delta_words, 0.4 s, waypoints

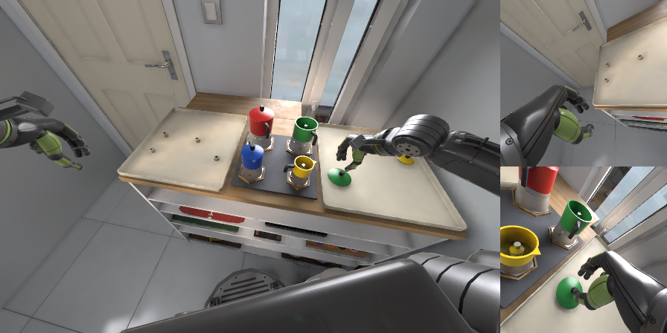R 310 411 357, 0 100 -1, -6 1 100, 30, tips 15 24 124, 24 69 126, 6 70 126, -10 40 66, -22 39 59. L -414 296 271, 1 100 1, 36 1 -93, 31, tips 16 -24 124, 23 -69 125, 6 -70 125, -10 -40 66, -21 -39 59. Base. Camera 501, 0 77 64, 100 0 0

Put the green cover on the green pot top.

R right 14 down 24 tipaway 0 open 1t500500500i500501500m500501500r500500500l500500500 L left 1 down 1 away 1 open 1t500500500i500500500m500500500r500500500l500500500 B500500500
